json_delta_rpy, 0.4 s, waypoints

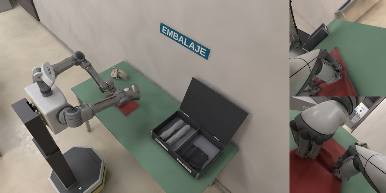R 713 4 18, 3 1 -100, -3 100 1, 0, tips 17 39 135, 27 52 135, 6 55 136, -11 51 131. L 598 0 18, 8 -1 -100, -2 100 -1, 0, tips 17 -40 135, 27 -54 135, 6 -56 137, -11 -52 132. Base. Camera -152 -1105 1603, 47 47 -75, 72 -69 2

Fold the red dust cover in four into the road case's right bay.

{"right": {"position": {"x": 0.0, "y": 0.0, "z": 25.0}, "rotation": {"roll": -0.3, "pitch": 0.1, "yaw": 0.0}, "thumb": {"thumb_x": 4.0, "thumb_y": 33.2, "thumb_z": -14.0}, "index": {"index_x": -6.4, "index_y": -15.6, "index_z": -7.5}, "middle": {"middle_x": -0.2, "middle_y": -9.6, "middle_z": -4.9}, "ring": {"ring_x": 0.0, "ring_y": 0.6, "ring_z": -0.1}}, "left": {"position": {"x": 0.0, "y": 0.0, "z": 25.0}, "rotation": {"roll": 0.3, "pitch": 0.1, "yaw": -0.1}, "thumb": {"thumb_x": 3.9, "thumb_y": -30.9, "thumb_z": -13.8}, "index": {"index_x": -5.4, "index_y": 13.4, "index_z": -6.4}, "middle": {"middle_x": -0.8, "middle_y": 10.6, "middle_z": -5.2}, "ring": {"ring_x": 0.0, "ring_y": 0.1, "ring_z": -0.4}}, "base": {"forward": 0.0, "left": 0.4, "turn_left": 0.0}}
